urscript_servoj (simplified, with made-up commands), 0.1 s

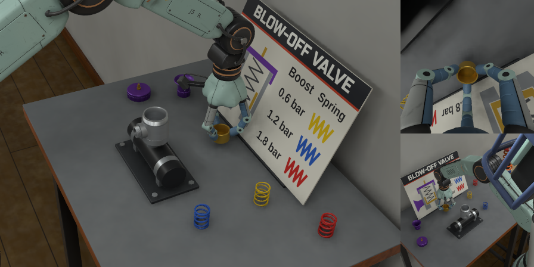R joints 2 45 74 0 54 -22, 598 -23 43, 0 0 -100, 94 33 0, 35, tips 0 -26 145, 22 13 145, -21 12 145. Torso joints 285. Base. Camera -30 -819 857, 45 63 -63, 83 -55 5
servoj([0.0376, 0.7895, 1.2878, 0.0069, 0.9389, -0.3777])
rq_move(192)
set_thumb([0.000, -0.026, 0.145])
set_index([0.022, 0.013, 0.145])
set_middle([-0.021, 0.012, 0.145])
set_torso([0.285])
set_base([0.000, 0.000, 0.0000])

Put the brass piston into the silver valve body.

servoj([0.0376, 0.7097, 1.3053, 0.0067, 1.0022, -0.3238])
rq_move(218)
set_thumb([0.000, -0.003, 0.135])
set_index([-0.006, -0.003, 0.129])
set_middle([0.005, -0.003, 0.129])
